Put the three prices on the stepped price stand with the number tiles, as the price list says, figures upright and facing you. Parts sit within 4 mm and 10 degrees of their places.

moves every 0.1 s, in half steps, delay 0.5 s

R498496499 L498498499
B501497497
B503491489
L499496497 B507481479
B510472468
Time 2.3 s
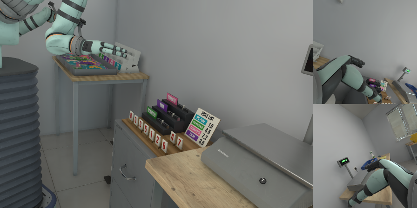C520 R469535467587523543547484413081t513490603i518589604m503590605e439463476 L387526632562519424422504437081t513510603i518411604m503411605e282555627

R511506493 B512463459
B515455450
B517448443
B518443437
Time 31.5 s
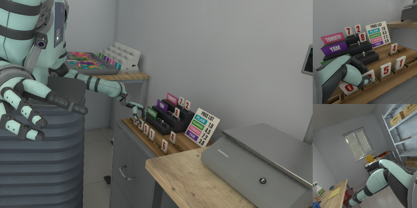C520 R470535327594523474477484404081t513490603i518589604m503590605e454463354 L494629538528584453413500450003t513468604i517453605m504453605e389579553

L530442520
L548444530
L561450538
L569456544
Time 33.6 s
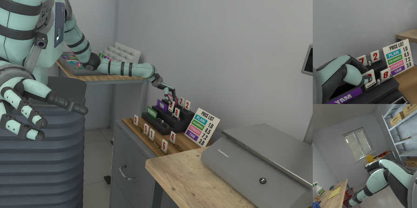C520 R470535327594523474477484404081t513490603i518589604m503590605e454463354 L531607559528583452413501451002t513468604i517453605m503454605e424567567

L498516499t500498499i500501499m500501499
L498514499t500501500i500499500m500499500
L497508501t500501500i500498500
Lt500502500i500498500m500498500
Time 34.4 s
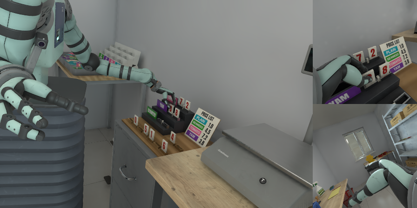C520 R470535327594523474477484404081t513490603i518589604m503590605e454463354 L531613559530583452410508457005t513469604i517452605m503453605e424567566

hold
L498476499
L495456497
L480450482
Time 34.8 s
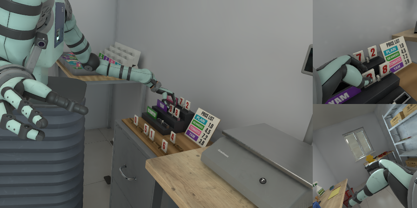C520 R470535327594523474477484404081t513490603i518589604m503590605e454463354 L530613559530583452410508457015t513474604i517447605m503447605e424567566

L461454464499498502500
L445476447
L435500437498498503500
L432518433498496503500
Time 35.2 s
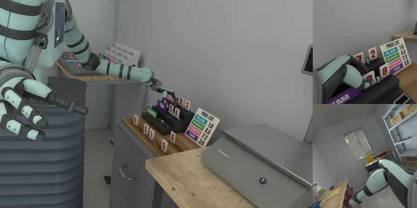C520 R470535327594523474477484404081t513490603i518589604m503590605e454463354 L530608559530583453410508457020t513477604i517444605m503444605e423567568

L434528434498496503500
L437538436498498503500
L441546443497498505500
L449546452497496505500
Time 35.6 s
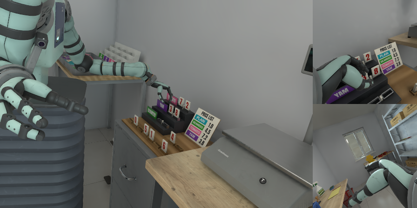C520 R470535327594523474477484404081t513490603i518589604m503590605e454463354 L519604549529583453411506455020t513477604i517444605m503444605e412572565

L461546464500496504500
L475538476
L485528487499498502500
L492514493
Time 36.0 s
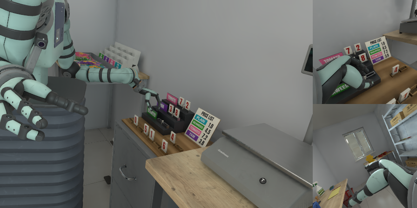C520 R470535327594523474477484404081t513490603i518589604m503590605e454463354 L506612535528583453412503453020t513477604i517444605m503444605e399579555

L496502500499500502500
hold
hold
L504516493t500498500i500501500m500503500
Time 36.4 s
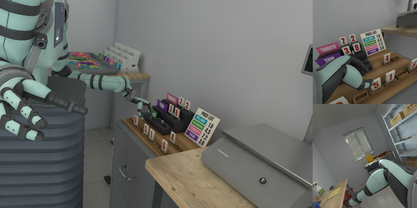C520 R470535327594523474477484404081t513490603i518589604m503590605e454463354 L500621529528584453413501451020t513477604i517444605m503444605e394581548

L508534486t500496500i500503500m500505500
L507532488
L504522493t500496500i500503500m500505500
L502512497t500497500i500503500m500505500
